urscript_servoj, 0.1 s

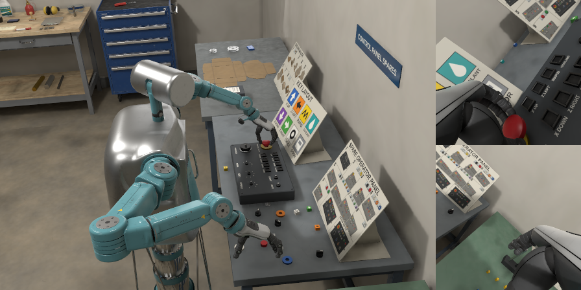R joints 75 116 -68 140 82 -55 31, 308 -417 319, 0 0 -100, 100 0 0, 96, tips 15 -12 123, 21 106 124, 4 106 125. L joints 71 74 -97 70 122 -28 -42, 476 532 103, 0 0 -100, -96 27 0, 34, tips 15 -22 124, 23 -71 125, 6 -70 125. Torso joints 416. Base. Camera 193 -1400 1304, 2 85 -53, 100 -6 -6
servoj([1.3111, 2.0307, -1.1826, 2.4357, 1.4298, -0.9556, 0.5348]) # right
rq_move(0) # right
set_thumb([0.015, -0.012, 0.123]) # right
set_index([0.021, 0.106, 0.124]) # right
set_middle([0.004, 0.106, 0.125]) # right
servoj([1.2345, 1.2990, -1.6953, 1.2170, 2.1333, -0.4968, -0.7304]) # left
rq_move(164) # left
set_thumb([0.015, -0.022, 0.124]) # left
set_index([0.023, -0.071, 0.125]) # left
set_middle([0.006, -0.070, 0.125]) # left
set_torso([0.416])
set_base([0.000, 0.000, 0.0000])

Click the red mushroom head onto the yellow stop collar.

servoj([1.3126, 2.0324, -1.1796, 2.4362, 1.4338, -0.9577, 0.5330]) # right
servoj([1.2370, 1.2661, -1.7133, 1.0987, 2.2627, -0.5209, -0.8615]) # left
rq_move(205) # left
set_thumb([0.015, -0.027, 0.123]) # left
set_index([0.023, -0.070, 0.125]) # left
set_middle([0.006, -0.067, 0.125]) # left
set_torso([0.415])
set_base([0.000, 0.000, 0.0001])
